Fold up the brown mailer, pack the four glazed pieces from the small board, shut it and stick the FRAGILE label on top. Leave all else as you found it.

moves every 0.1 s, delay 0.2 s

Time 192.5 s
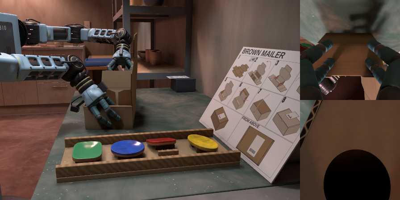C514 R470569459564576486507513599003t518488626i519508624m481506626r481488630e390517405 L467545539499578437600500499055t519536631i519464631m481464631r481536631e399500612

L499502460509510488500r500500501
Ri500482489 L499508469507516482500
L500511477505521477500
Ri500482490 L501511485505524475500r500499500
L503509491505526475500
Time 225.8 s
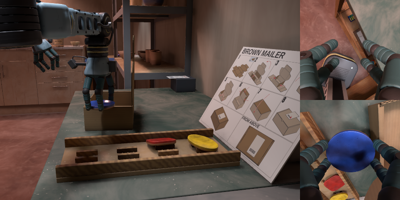C514 R462549443500600499515501599069t519459631i519544631m481544631r481458631e440495368 L380538567527595515592479467039t518528631i519473631m481472631r481528631e289494567

R502499579501490500500e540521575
R502499579501490500500e532516578
R502499576501491500500
R502499556501493499500
hold
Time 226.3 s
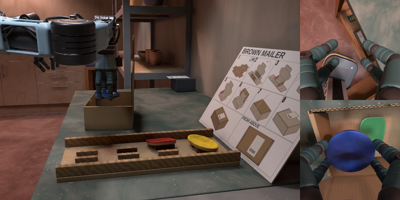C514 R463549474499600499499501600069t519459631i519544631m481544631r481458631e459504395 L380538567527595515592479467039t518528631i519473631m481472631r481528631e289494567

hold
hold
hold
hold
hold
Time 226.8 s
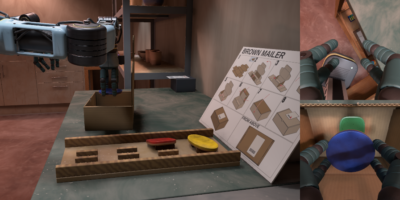C514 R463549485500600500495500600069t519459631i519544631m481544631r481458631e462506409 L380538567527595515592479467039t518528631i519473631m481472631r481528631e289494567

hold
R499517499
R499535498
R499551498
R500555498
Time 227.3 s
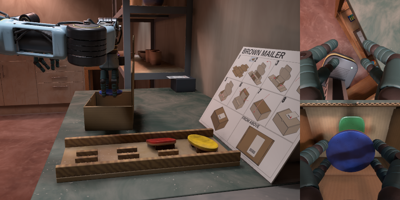C514 R464551485500600500495500600069t519459631i519544631m481544631r481458631e462506409 L380538567527595515592479467039t518528631i519473631m481472631r481528631e289494567

R499545499
R499532499
hold
hold
R499502499
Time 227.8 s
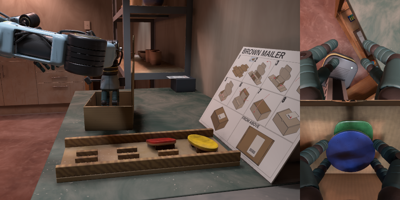C514 R464569485500600500495500600069t519459631i519544631m481544631r481458631e461512408 L380538567527595515592479467039t518528631i519473631m481472631r481528631e289494567

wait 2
Rt500514499i501478498m501479498r501521498
Rt500505500i500493500m500493500r500507500
Rt500499500i500501500m500501500r500499500
Rt500497500i500503500m500503500r500497500
Rt500495500i500504500m500504500r500495500
Rt500489500i500509500m500509500r500490500
Rt500491500i500507500m500507500r500492500
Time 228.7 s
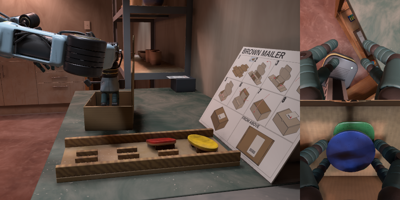C514 R464570485500600500495500600073t519457631i519546631m481547631r481456631e461512408 L380538567527595515592479467039t518528631i519473631m481472631r481528631e289494567

Rt500495500i500503500m500503500r500495500
Rr500499500
Rm500499500
R500496500
R500478500
R499458499
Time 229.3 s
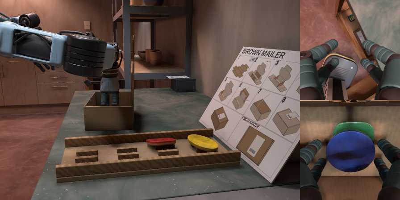C514 R464570485500600500495500600089t519447631i519552631m481553631r481447631e461512408 L380538567527595515592479467039t518528631i519473631m481472631r481528631e289494567

R499443492500499500500e502481494
R498440481499497500500e500479486
R497455458499492501500e494478466
R496473435498488502500
R495489418497484503500
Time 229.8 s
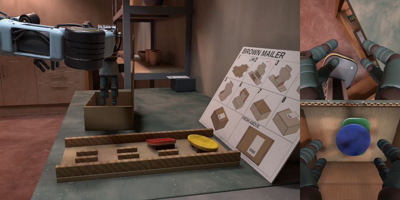C514 R463553482500600500493500600089t519447631i519552631m481553631r481447631e461508407 L380538567527595515592479467039t518528631i519473631m481472631r481528631e289494567

R494496410497482503500
R495499407496481504500
R498500408495479504500
R507500418494473504500
R517501430494467505500
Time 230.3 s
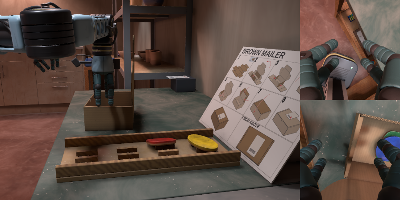C514 R462549451498600497472502596089t519447631i519552631m481553631r481447631e451500380 L380538567527595515592479467039t518528631i519473631m481472631r481528631e289494567

R528502447493463506500
R535503460493461506500
R540503470493460506500
R542502476493460505500
R542502479493460505500
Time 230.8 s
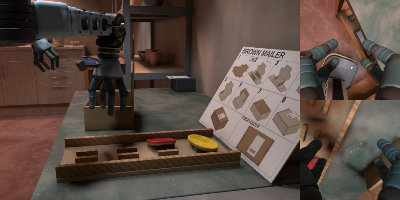C514 R471549427494599488433505574089t519447631i519552631m481553631r481447631e438494366 L380538567527595515592479467039t518528631i519473631m481472631r481528631e289494567

R542502480493460505500
R543503480493460505500
R543503480493460505500
R543503480494460505500
R542503480494459505500
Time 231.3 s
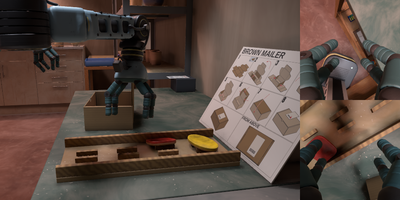C514 R488550419496597477404503529089t519447631i519552631m481553631r481447631e443496370 L380538567527595515592479467039t518528631i519473631m481472631r481528631e289494567

R542503480494459505500
R540503481494461504500
R529502486495471503500
R517501491
hold
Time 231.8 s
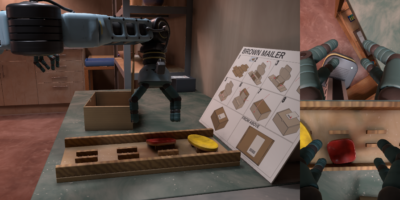C514 R504552412503595470403495477089t519447631i519552631m481553631r481447631e447498375 L380538567527595515592479467039t518528631i519473631m481472631r481528631e289494567

hold
hold
hold
R498510506500499500500t500502500i500499500m500498500r500501500
R497520512500498501500t500501500m500499500
R496529517500497502500
